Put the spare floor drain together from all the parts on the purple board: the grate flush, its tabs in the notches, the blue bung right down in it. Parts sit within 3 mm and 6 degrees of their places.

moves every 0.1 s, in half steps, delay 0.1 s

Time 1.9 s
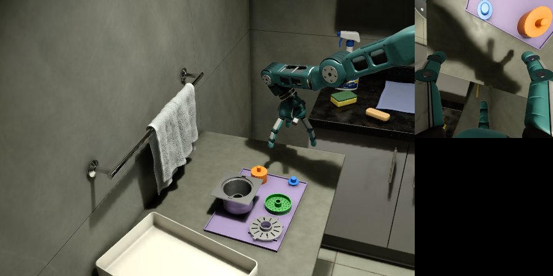C534 R558732593500600500415500552148t500416653i573542653m427542653e585651557

hold
R494500500503506501500t500506500i495497500m505497500
R484500502508514503500t500512500i490494500m510494500
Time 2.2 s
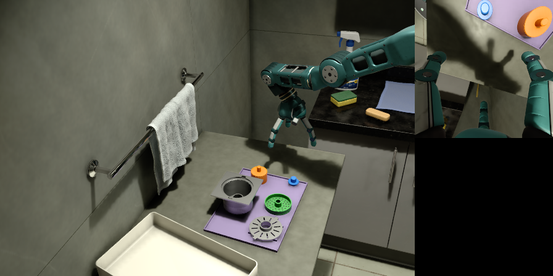C534 R558732593500600500415500553148t500416653i573542653m427542653e585651557

R474500504511522506500t500511500i490494500m510494500
R469500503514528508500t500509500i491495500m509495500
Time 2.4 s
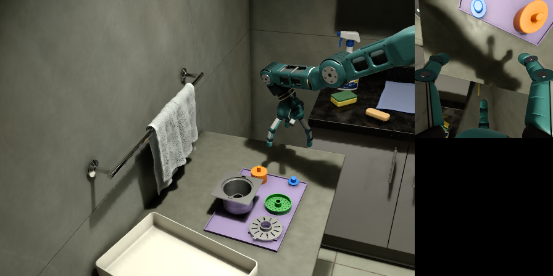C534 R555732593498600504419496558134t500425653i565538653m435538653e584651556

R467498502514532510500t500506500i491495500m509495500
R466498500512534510500t500505500i491495500m509495500
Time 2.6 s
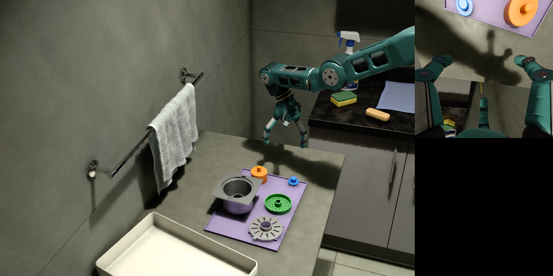C534 R552732594496599510426491567124t500430653i561535653m439535653e584652555

R467496498510534509500t500505500i491495500m509495500
R468494495507534508500t500507500i491495500m509495500
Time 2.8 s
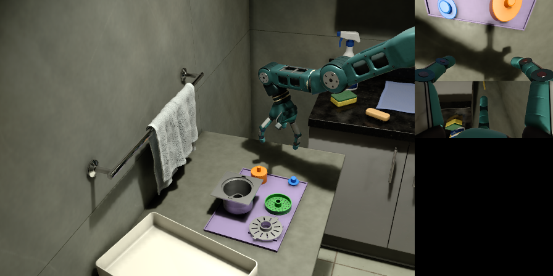C534 R548732594494599515436485575113t500433653i555532653m445532653e585654554

R471494492507534508500t500508500i491495500m509495500
R473492491507534508500t500508500i490494500m510494500
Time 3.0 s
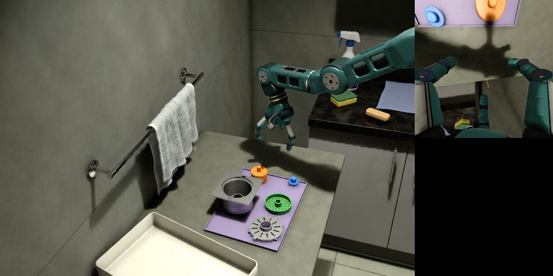C534 R544731593494598518447481583102t500437653i550529653m450529653e584654553

R474492488503534507500t500508500i490494500m510494500
R475490486501536508500t500508500i496498500m504498500
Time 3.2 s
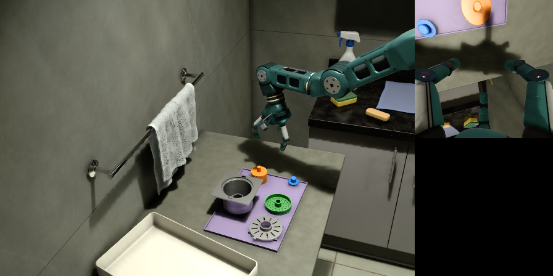C534 R542730593494598521456478587093t500441653i546526653m454526653e585656551

R476490481500536506500t500508500i496497500m504497500
R477490479498536505500t500508500i497498500m503498500
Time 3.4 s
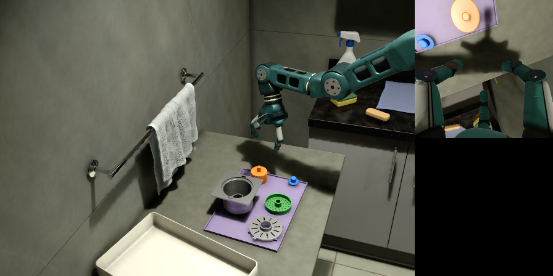C534 R539729591494597522468477592082t500446653i541523653m459523653e585657550

R478488476496536506500t500500499i497498499m503498499
R479488472496536506500t500507499i489493498m511493498
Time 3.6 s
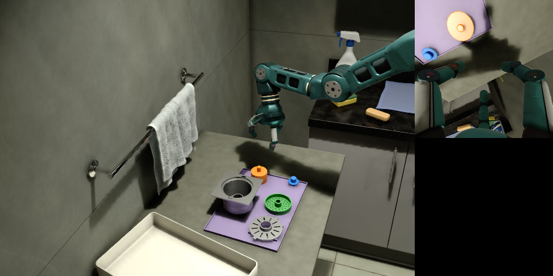C534 R536728588495597522485477596075t500452653i539522653m461522653e585658549

R480488469493534505500t500503500i499500500m501500500
R481488467491534504500t500505500
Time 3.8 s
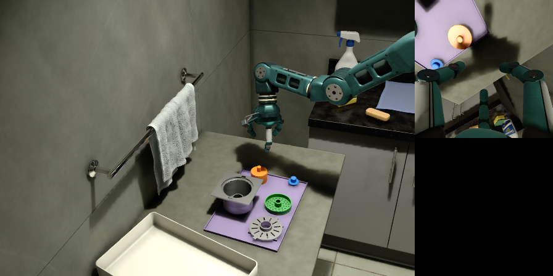C534 R534727586496598522496478597072t500451652i536521652m464521652e585660547

R482486464489534504500
R482484460486534503500
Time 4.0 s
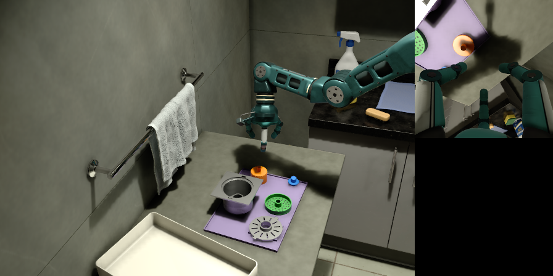C534 R532725582498598519509481598068t500455652i535520652m465520652e585661546

R484482457484534502500
R485480454483532500500
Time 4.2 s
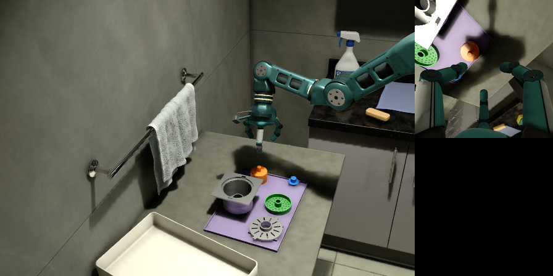C534 R530723576499599513525488596070t500456652i537521653m463521653e586662544

R487482456483528500500
R489486461485522501500
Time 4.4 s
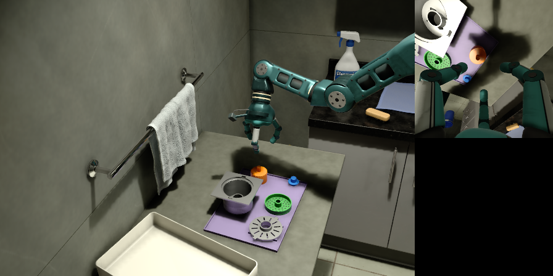C534 R528721571500600506536494593070t500456652i537521653m463521653e586663543

R493490475489514500500
R498494490496506500500
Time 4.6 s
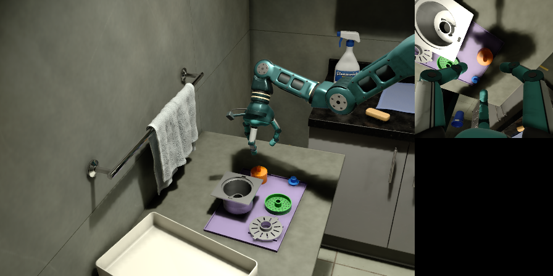C534 R527720567500600501543499590070t500456652i537521653m463521653e587664541

hold
hold
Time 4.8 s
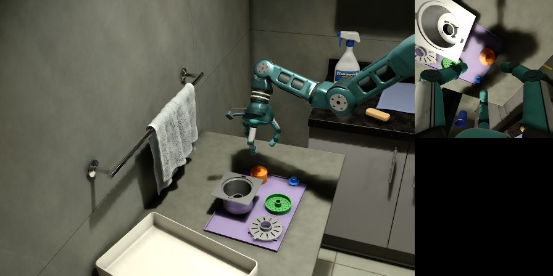C534 R527719566500600500544500590070t500456652i537521653m463521653e587664541

R500502500
hold
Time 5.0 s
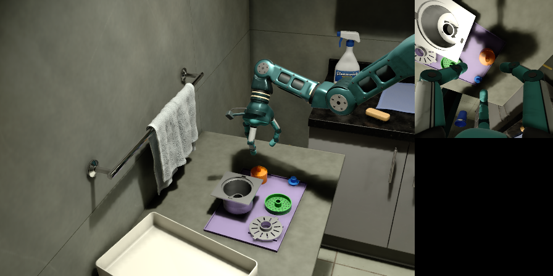C534 R527719566500600500544500590070t500456652i537521653m463521653e587664541

R501502502500504500500t500503500i497498500m503498500
R502510510500514500500t500509500i492495500m508495500
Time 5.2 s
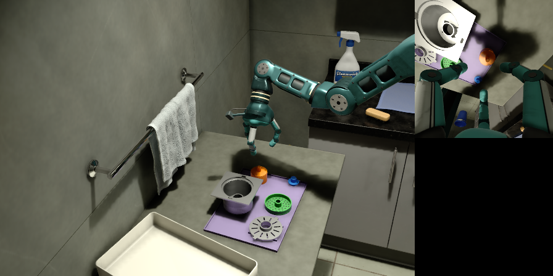C534 R527719566500600500544500590070t500456652i537521653m463521653e587664541

R502524516500526500500t500512500i489494500m511494500
R503536514500534500500t500512500i489494500m511494500
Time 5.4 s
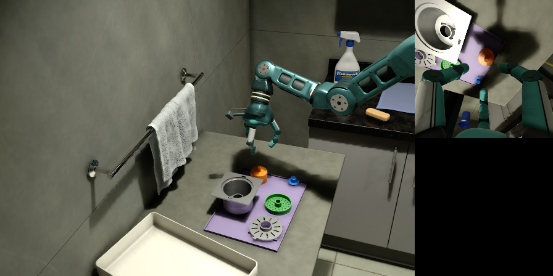C534 R527721568500600500551500586060t500462652i533519653m467519653e587665541

R501546508500536500500t500512500i489494500m511494500
R501548504500538500500t500512500i489494500m511494500
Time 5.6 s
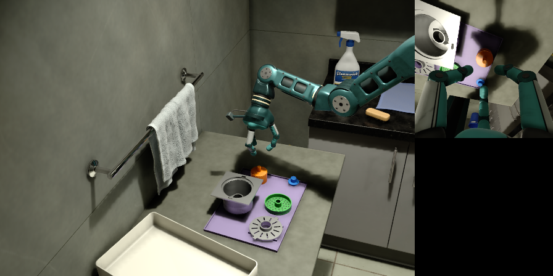C534 R528725569500600500562500578045t500469652i526515653m474515653e589666541

R501546502501538502500t500503499i495497498m505497498
R500538500501534502500t500510496i486492493m514492493
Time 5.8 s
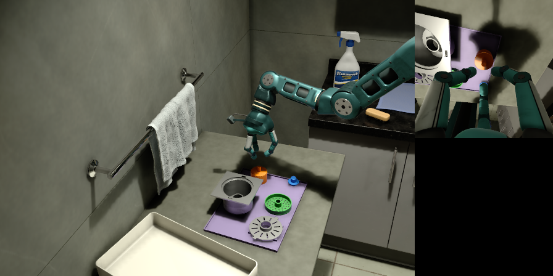C534 R528731569501600500573500569030t500477652i520512653m480512653e590667540

R500530500500528500500t500503500i498499500m502499500
R500516500500516500500t500507498i492495497m508495497
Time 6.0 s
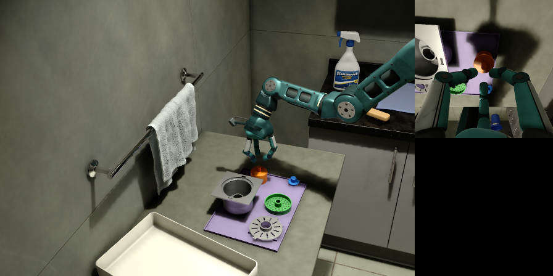C534 R528735569500600500581500559019t500480650i514508649m486508649e592669538

Rt500511495i486492492m514492492
Rt500498501i502501501m498501501
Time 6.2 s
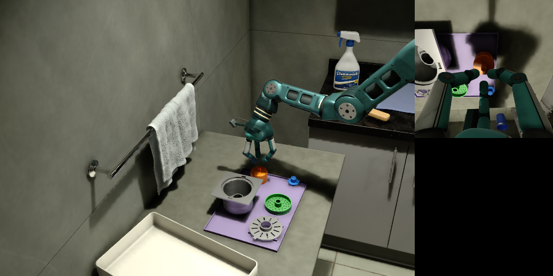C534 R528736569500600499583500555018t500482651i514508650m486508650e593670538

Rt500502499i497498499m503498499
R500504500500502500500t500493505i510506506m490506506
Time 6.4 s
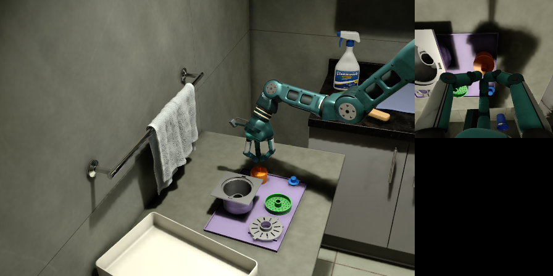C534 R528736569500600500583500555007t500485649i509505648m491505648e593670538

R500522500500510500500
R498540501500520500500
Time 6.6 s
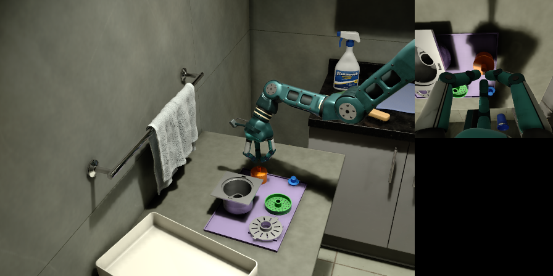C534 R528737569500600500584500554013t500483651i512507650m488507650e593670538

R500546500502522499500
R500538500503520501500t500504500i498499501m502499501
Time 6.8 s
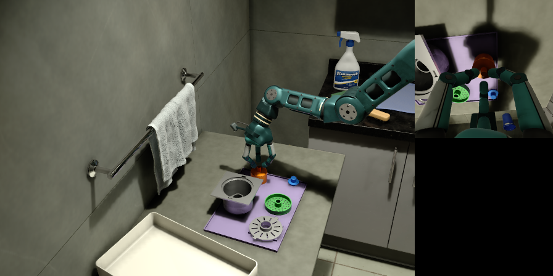C534 R527742569501600499588500547022t500481653i516509652m484509652e593670537

R500524500501512502500t500506499i496498500m504498500
Rt500506500i495497500m505497500
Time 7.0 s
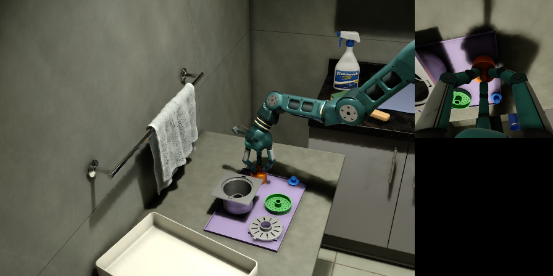C534 R528746569500600500591500541020t500483653i516509653m484509653e593671537

R498500501t500505500i495497500m505497500
R500500500500500500500t500505500i495497500m505497500
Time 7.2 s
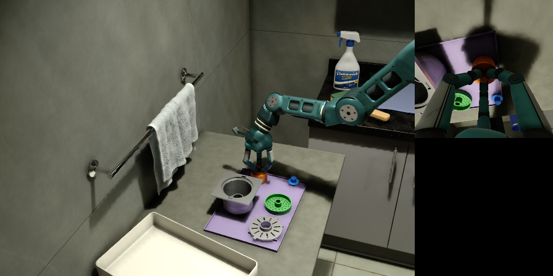C534 R527746569500600500592500540013t500486653i513508653m487508653e593671537

Rt500501499i498499499m502499499
Rt500508495i489494493m511494493
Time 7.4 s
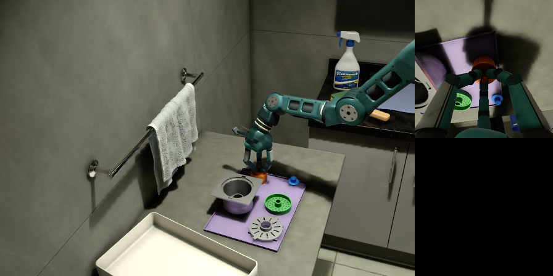C534 R527746569500600500592500540011t500487653i512507653m488507653e593671537

Rt500515491i481489487m519489487
Rt500519489i476486483m524486483
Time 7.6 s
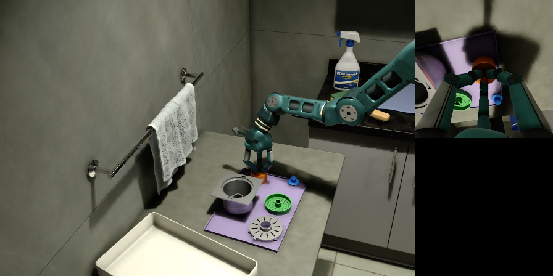C534 R528746569500600500592500540009t500488652i511507652m489507652e593671537

hold
Ri477487484
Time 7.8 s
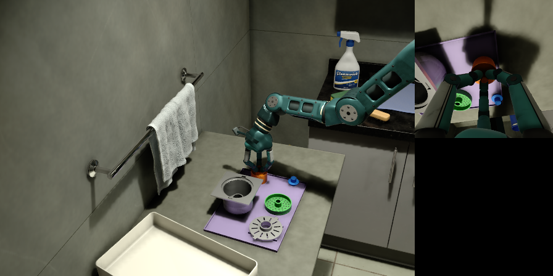C534 R528746569500600500592500540008t500489652i511506652m489506652e593671537

R500494500
R500478500
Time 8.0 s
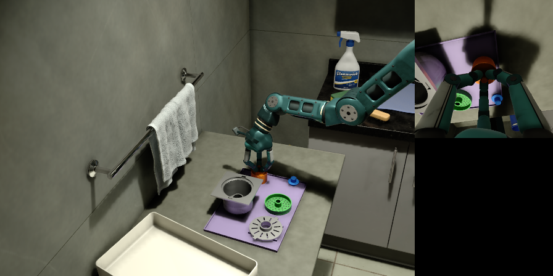C534 R528746569500600500592500540008t500489652i511506652m489506652e593671537

R497456497
R494432490
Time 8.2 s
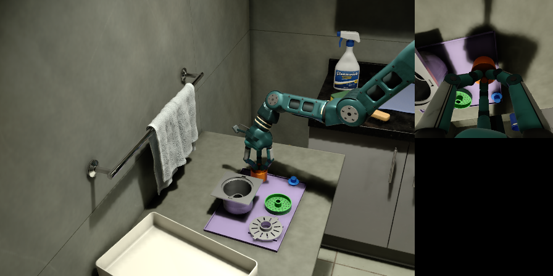C534 R527744569500600500592500540008t500489652i511506652m489506652e594671536

R488418479
R474420461
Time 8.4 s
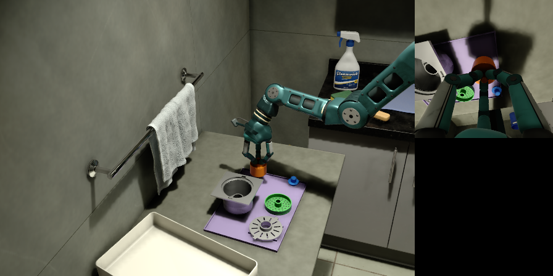C534 R527737569500600500592500540008t500489652i511506652m489506652e595672535

R462434440
R452460424
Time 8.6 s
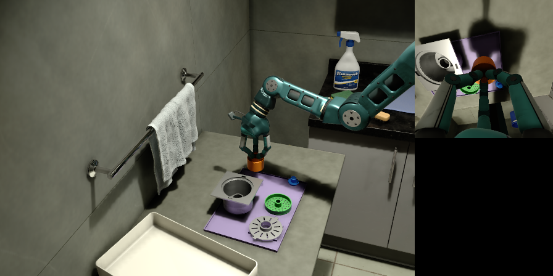C534 R523726563500600500592500540008t500489652i511506652m489506652e594673533

R445484418
R445496418
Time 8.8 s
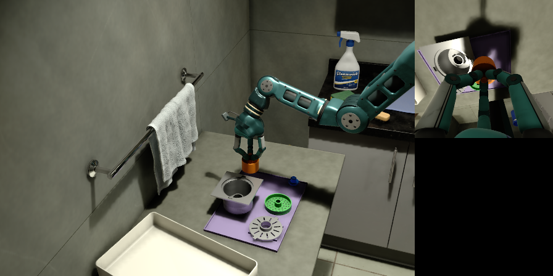C534 R518723554500600500592500540008t500489652i511506652m489506652e592673530

R450502425
R463508443
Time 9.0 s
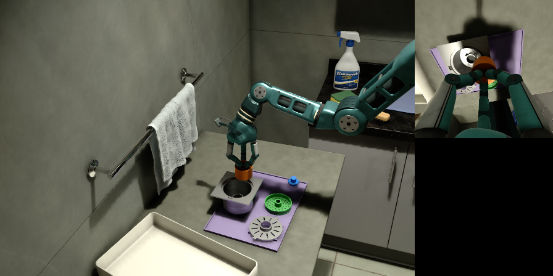C534 R512723545500600500592500540008t500489652i511506652m489506652e588672526

R478510464
R489506483
